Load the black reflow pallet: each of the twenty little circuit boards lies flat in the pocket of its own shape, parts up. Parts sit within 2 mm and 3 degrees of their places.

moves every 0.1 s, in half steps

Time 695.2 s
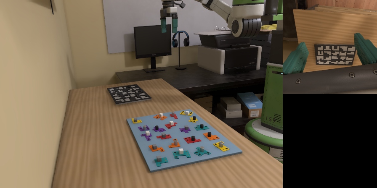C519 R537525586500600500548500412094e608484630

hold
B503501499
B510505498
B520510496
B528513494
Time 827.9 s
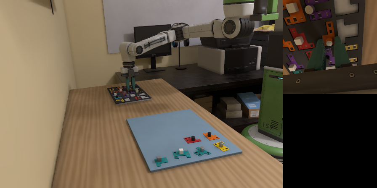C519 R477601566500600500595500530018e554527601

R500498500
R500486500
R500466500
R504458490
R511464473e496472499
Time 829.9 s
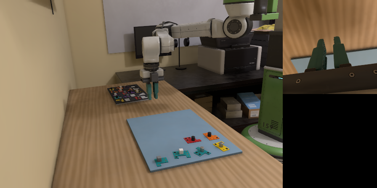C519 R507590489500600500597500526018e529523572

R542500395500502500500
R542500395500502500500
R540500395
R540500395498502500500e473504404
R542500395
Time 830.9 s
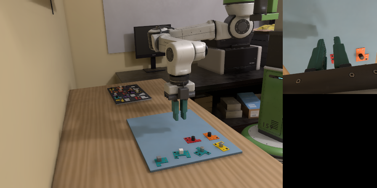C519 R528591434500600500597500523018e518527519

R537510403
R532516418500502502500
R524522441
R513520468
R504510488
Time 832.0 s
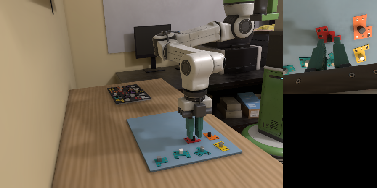C519 R536598415500600500598500522018e522532500

R500514502e500502500
R500506500
hold
hold
R500498500500500500488
hold
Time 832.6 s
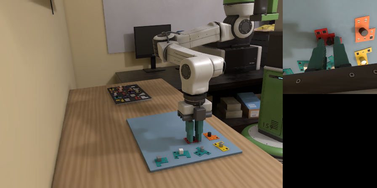C519 R536601415500600500598500522018e522533500

hold
hold
hold
hold
R500488502
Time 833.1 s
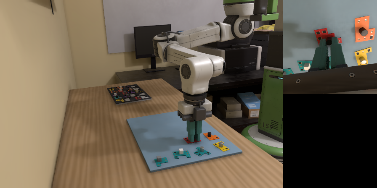C519 R536600415500600500598500522010e522533500

R500468502
R498456510500496500500
R493462527500492498500
R483474554500484500500e485482556
R474482583500474500500e480480582
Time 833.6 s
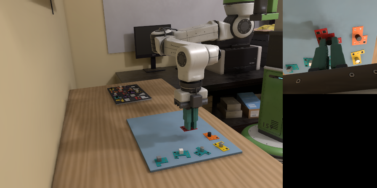C519 R533592423499600500595501530010e520528506

R471488603500466500500e482486607
R467492610500464498500e488488609
R468492608500462500500
R467498610502460500500
R468496608502460500500
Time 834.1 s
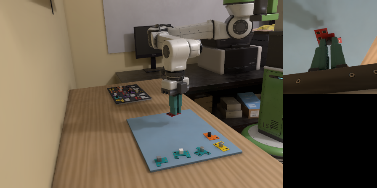C519 R525590451500600499580500560010e517525534

R468498608502460500500e516486610
R468498608500460500500e523486605
R466498608500460500500e529484604
R468500608502460500500e535486603
R468500608502460500500e541488596
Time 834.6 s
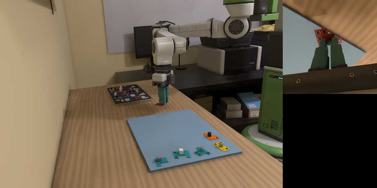C519 R516590480500600500553500585010e524522562

R468500608500460500500e547488595
R466500608500462500500e548482589
R468502608502462500500
R468500608502460500500
R468502608500460500500
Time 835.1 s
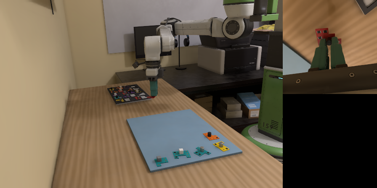C519 R507590508500600500521500598011e537519585

R468502608500460500500
R468502608500460500500e557488558
R466504608500460500500e553484547
R468508606502460500500
R471514601502462500500
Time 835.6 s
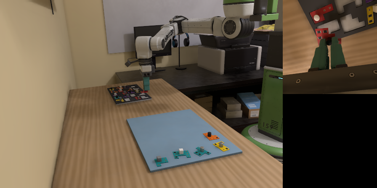C519 R499592536500600500485500599011e552516600

R474512585500468502500
R482520560500478500500
R488520533500486500500
R496510513
hold
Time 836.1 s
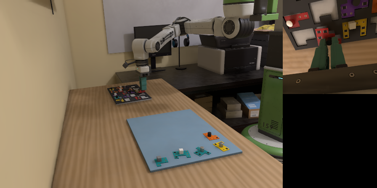C519 R496596547500600500471500596011e558518604

hold
R500500498
R500502498500498500500
R500512500500490500500
R502522500500482500500
R502522500500484500500e496508497
